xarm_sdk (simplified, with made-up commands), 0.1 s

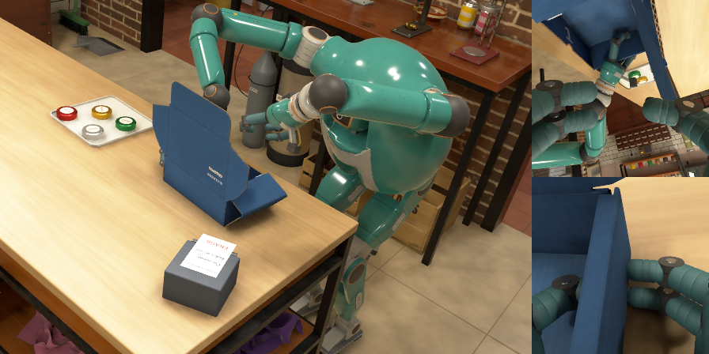R 657 -115 813, 69 23 -69, 20 -97 -13, 11, tips 0 -16 129, 12 12 130, -12 12 130. L 622 130 1060, 1 -70 -71, 93 -25 26, 32, tips 0 25 130, 12 -24 131, -12 -24 131. Base. Camera 1459 979 1716, -61 -58 -54, -75 64 15
right.set_servo_cartesian([656.7, -115.4, 812.9, -169.4, -45.7, 4.2])
right.set_gripper_position(73)
right.move_thumb(0.0, -16.0, 129.4)
right.move_index(11.5, 11.9, 130.2)
right.move_middle(-11.5, 12.1, 130.2)
left.set_servo_cartesian([622.1, 130.4, 1059.8, 160.0, 40.7, 61.9])
left.set_gripper_position(218)
left.move_thumb(0.0, 25.1, 129.7)
left.move_index(11.5, -24.3, 130.7)
left.move_middle(-11.5, -24.4, 130.6)
base.move(0.0, 0.0, 0.0)

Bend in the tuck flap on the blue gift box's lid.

right.set_servo_cartesian([657.7, -117.5, 803.4, -169.6, -47.5, 4.5])
right.set_gripper_position(66)
right.move_index(11.5, 10.7, 129.7)
right.move_middle(-11.5, 12.0, 129.9)
left.set_servo_cartesian([634.8, 122.3, 1074.3, 165.7, 47.2, 71.2])
left.set_gripper_position(214)
left.move_thumb(0.0, 25.5, 129.5)
left.move_index(11.5, -24.5, 129.7)
left.move_middle(-11.5, -24.6, 130.8)
base.move(0.0, 0.1, 0.0)
